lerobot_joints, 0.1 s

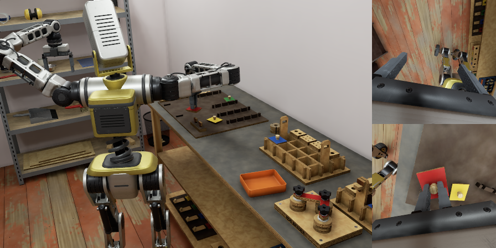R joints 92 67 -96 107 -91 86 -16, 415 -319 960, 0 0 -100, 83 -56 0, 16. L joints -1 127 27 109 134 -98 32, 319 316 1220, 0 0 -100, 0 -100 0, 110. Torso joints 437. Base. Camera -1505 -310 1713, 91 2 -41, -1 -100 -6
{"right_j1.pos": 91.5, "right_j2.pos": 67.4, "right_j3.pos": -96.0, "right_j4.pos": 107.5, "right_j5.pos": -90.6, "right_j6.pos": 85.5, "right_j7.pos": -16.1, "right_grip.pos": 15, "left_j1.pos": -0.8, "left_j2.pos": 127.2, "left_j3.pos": 27.3, "left_j4.pos": 109.4, "left_j5.pos": 133.9, "left_j6.pos": -97.5, "left_j7.pos": 32.1, "left_grip.pos": 100, "t1.pos": 436.7, "forward.pos": 0.0, "left.pos": 0.0, "turn_left.pos": 0.0}

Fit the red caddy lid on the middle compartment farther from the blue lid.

{"right_j1.pos": 93.0, "right_j2.pos": 68.2, "right_j3.pos": -94.9, "right_j4.pos": 108.0, "right_j5.pos": -89.4, "right_j6.pos": 87.7, "right_j7.pos": -16.5, "right_grip.pos": 0, "left_j1.pos": -0.7, "left_j2.pos": 127.2, "left_j3.pos": 27.2, "left_j4.pos": 109.4, "left_j5.pos": 133.8, "left_j6.pos": -97.5, "left_j7.pos": 32.1, "left_grip.pos": 100, "t1.pos": 436.8, "forward.pos": 0.0, "left.pos": 0.0, "turn_left.pos": 0.0}
